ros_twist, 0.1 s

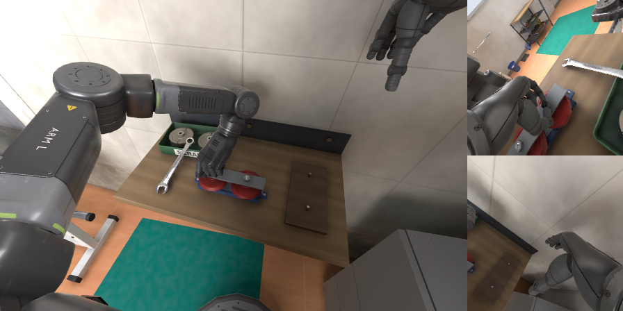R 472 -160 1264, 0 0 -100, 100 0 0, 96, tips 15 -12 123, 21 106 124, 4 106 125, -13 107 122, -28 104 102. L 427 156 943, 0 0 -100, 87 -49 0, 7, tips 18 -31 107, 18 -61 107, 6 -45 62, -10 -43 55, -22 -42 51. Base. Head 14 46. Camera 81 -3 1416, 66 18 -73, 24 -97 -2

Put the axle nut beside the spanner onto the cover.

right_twist: {linear: {x: 0.000, y: 0.000, z: 0.000}, angular: {x: 0.00, y: 0.00, z: 0.00}}
right_gripper: {position: 0.096}
right_thumb: {thumb_x: 0.000, thumb_y: 0.000, thumb_z: 0.000}
right_index: {index_x: 0.000, index_y: 0.000, index_z: 0.000}
right_middle: {middle_x: 0.000, middle_y: 0.000, middle_z: 0.000}
right_ring: {ring_x: 0.000, ring_y: 0.000, ring_z: 0.000}
right_little: {little_x: 0.000, little_y: 0.000, little_z: 0.000}
left_twist: {linear: {x: -0.002, y: 0.001, z: 0.013}, angular: {x: 0.03, y: 0.03, z: 0.76}}
left_gripper: {position: 0.010}
left_thumb: {thumb_x: 0.001, thumb_y: 0.021, thumb_z: 0.001}
left_index: {index_x: 0.000, index_y: -0.006, index_z: -0.010}
left_middle: {middle_x: 0.000, middle_y: 0.000, middle_z: 0.000}
left_ring: {ring_x: 0.000, ring_y: 0.000, ring_z: 0.000}
left_little: {little_x: 0.000, little_y: 0.000, little_z: 0.000}
cmd_vel: {linear: {x: 0.000, y: 0.000}, angular: {z: 0.00}}
head: {pan: 0.00, tilt: 0.00}
